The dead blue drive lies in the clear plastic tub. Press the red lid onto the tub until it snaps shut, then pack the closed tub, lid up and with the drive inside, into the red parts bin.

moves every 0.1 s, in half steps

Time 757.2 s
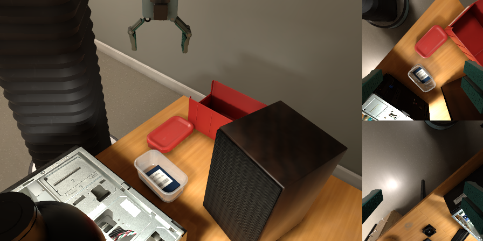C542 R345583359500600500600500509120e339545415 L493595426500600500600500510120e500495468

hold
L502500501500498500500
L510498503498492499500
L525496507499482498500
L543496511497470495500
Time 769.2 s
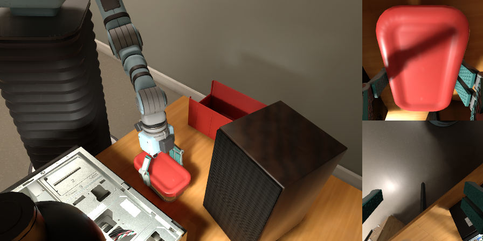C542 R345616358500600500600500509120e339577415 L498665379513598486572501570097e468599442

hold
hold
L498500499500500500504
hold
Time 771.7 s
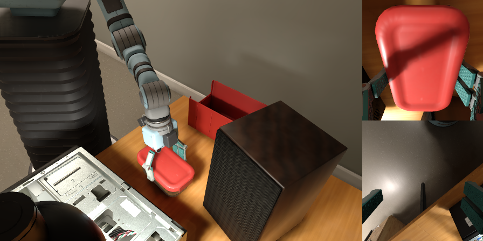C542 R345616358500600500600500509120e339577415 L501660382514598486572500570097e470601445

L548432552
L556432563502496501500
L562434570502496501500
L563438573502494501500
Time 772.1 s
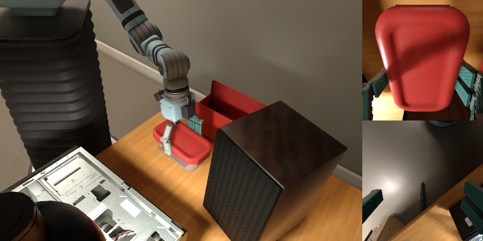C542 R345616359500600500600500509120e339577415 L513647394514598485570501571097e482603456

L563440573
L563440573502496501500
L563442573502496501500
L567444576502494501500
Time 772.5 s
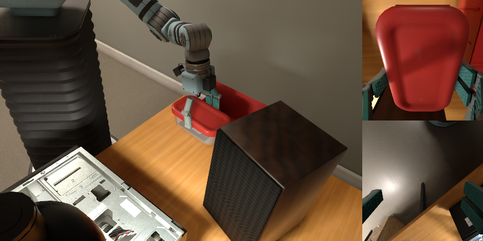C542 R345616358500600500600500509120e339577415 L526635409514598486568501574097e495597469

L570452579502494501500
L574462580
L576476580502496499500
L576488578501496498500
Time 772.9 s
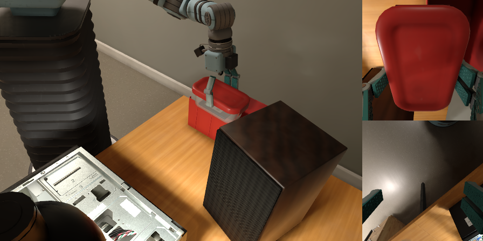C542 R345616359500600500600500509120e339577415 L541629425514598487566501575097e506585484

L574498573501496498500
L563502565
L549506548502496499500
L533506532
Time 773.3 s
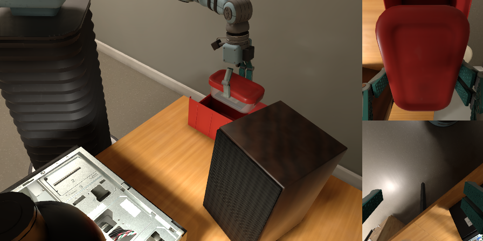C542 R345616359500600500600500509120e339577415 L554630437514598487564501577097e510574493

L515502514
L503498505501500498500
L498498501
hold
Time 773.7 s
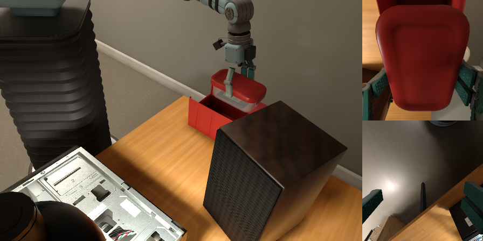C542 R345616358500600500600500509120e339577415 L555630438515598488564500577097e511573494

hold
hold
hold
L500514500
L500530500
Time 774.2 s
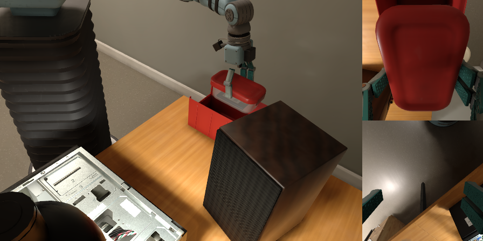C542 R345616359500600500600500509120e339577415 L555633438515598488564500577097e510574493

L500552500
L500568500
L500582500
L498586499
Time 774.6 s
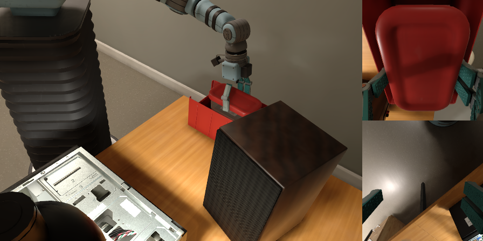C542 R345616359500600500600500509120e339577415 L555647438514598487564500577097e508583491

L500584500
L500578500
L498562499
L498544499
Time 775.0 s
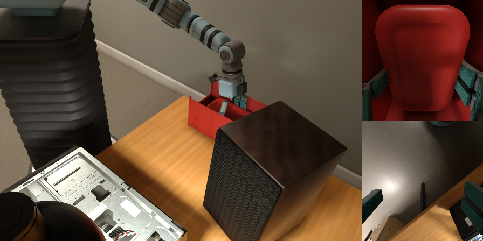C542 R345616358500600500600500509120e339577415 L555662438515598487564500577097e503592485

L500528500
L500518500
L500508500
hold
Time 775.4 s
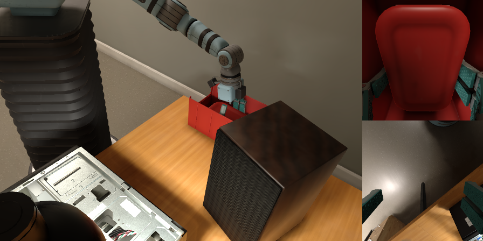C542 R344616359500600500600500509120e339577415 L555665438515598487564500577097e501594482

hold
hold
L502502501500500500500
hold
hold
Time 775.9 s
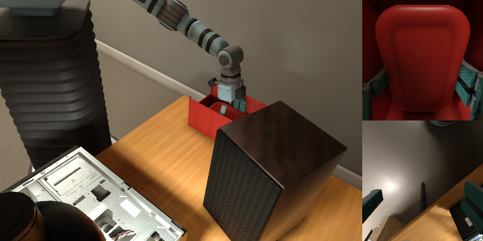C542 R344616359500600500600500509120e339577415 L555665438515598487564500577097e502594483

hold
L500500500
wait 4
L500498500
hold
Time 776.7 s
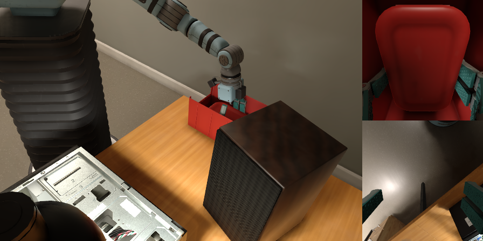C542 R345616359500600500600500509120e339577415 L555665437515598487564500577097e502594483

hold
hold
L500500500500500500510
L498500499500500500505
hold
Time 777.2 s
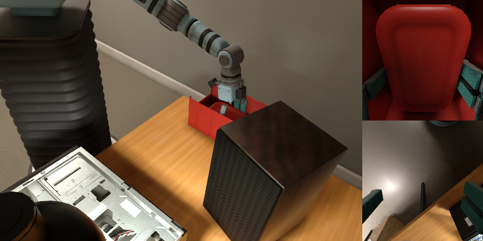C542 R345616359500600500600500509120e339577415 L555665437515598487564500577106e502594483

hold
hold
L499498502500500500495
hold
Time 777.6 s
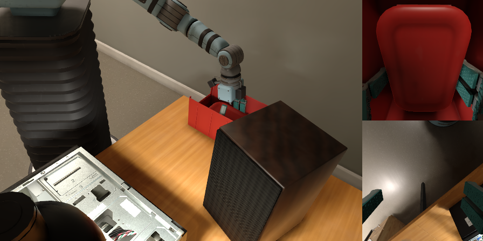C542 R345616359500600500600500509120e339577415 L555665437515598487564500577101e502594483

hold
L500498500
L500488500502500501500
L500472500
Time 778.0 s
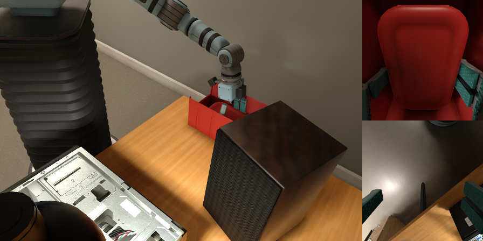C542 R345616359500600500600500509120e339577415 L555664438515598488564500577101e502594483

L499450502
L499428502
L498406501
L498396501
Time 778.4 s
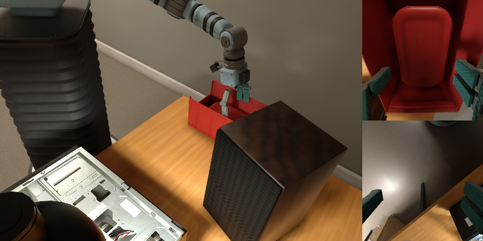C542 R345616359500600500600500509120e339577415 L555648438516598488564499577100e506587489

L498400501
L499410502499500502520
L500432500
L500458500
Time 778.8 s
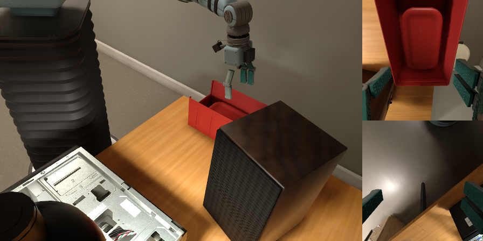C542 R345616359500600500600500509120e339577415 L555631438516598488563499577101e510574493

L500480500
hold
hold
hold
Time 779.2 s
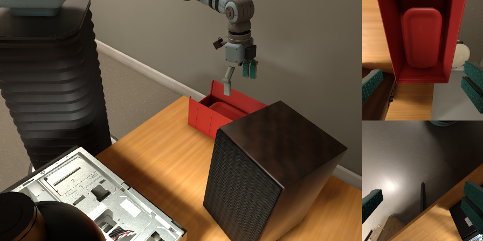C542 R345616359500600500600500509120e339577415 L555630438515598488564500577120e511573493

hold
hold
hold
hold
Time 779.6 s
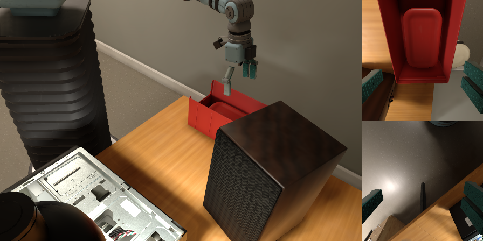C542 R345616359500600500600500509120e339577415 L555630438515598488564500577120e511573493

hold
hold
hold
hold
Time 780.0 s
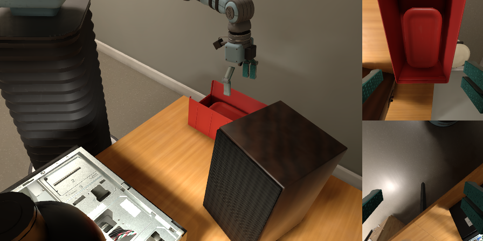C542 R345616359500600500600500509120e339577415 L555630438515598488564500577120e511573493

done
